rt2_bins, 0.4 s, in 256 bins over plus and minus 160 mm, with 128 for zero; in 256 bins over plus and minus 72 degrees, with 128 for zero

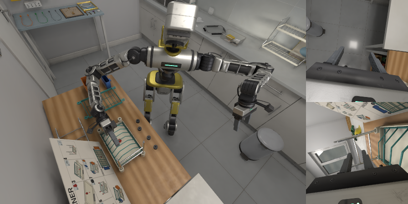R 538 -249 147, 74 64 -22, -16 -14 -98, 30. L 425 365 252, 34 24 -91, 57 -82 0, 76. Base. Camera 793 -98 852, -61 1 -79, -7 100 7

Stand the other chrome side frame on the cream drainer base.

0 110 58 134 103 156 124 186 128 128 128 128 128 128 79 128 128 128
